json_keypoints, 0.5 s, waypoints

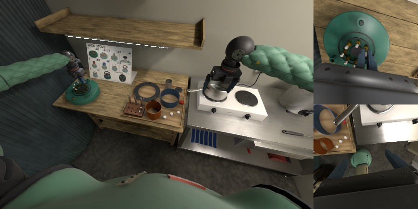R 586 -258 1125, 0 0 -100, 0 -100 0, 110. L 787 654 919, 0 0 -100, -14 -99 0, 7. Base. Camera 137 9 1556, 60 5 -80, 9 -100 0
{"right": {"points": [586.4, -257.6, 1244.6, 586.2, -192.8, 1124.5, 586.2, -322.8, 1124.7]}, "left": {"points": [786.7, 654.1, 1039.2, 785.3, 640.6, 919.2, 789.0, 667.2, 919.2]}, "base": [0.0, 0.0, 0.000]}

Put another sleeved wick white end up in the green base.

{"right": {"points": [586.6, -257.8, 1244.6, 586.4, -192.9, 1124.6, 586.4, -322.9, 1124.7]}, "left": {"points": [787.0, 653.5, 1024.2, 786.3, 643.7, 904.2, 789.1, 663.5, 904.2]}, "base": [0.0, 0.1, 0.001]}
